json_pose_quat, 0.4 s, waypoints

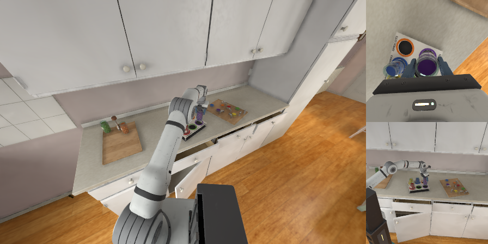R -170 -745 150, -7 -24 -97, -96 29 0, 56. Base. Head -87 41. Camera -72 65 742, 4 -75 -66, -100 -5 0
{"arm": {"position": [-0.170, -0.745, 0.150], "rotation": [0.101, 0.590, -0.797, 0.075], "gripper": 0.056}, "base": [0.000, 0.000, 0.000], "head": [-1.517, 0.714]}

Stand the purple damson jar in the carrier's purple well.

{"arm": {"position": [-0.170, -0.744, 0.096], "gripper": 0.047}}
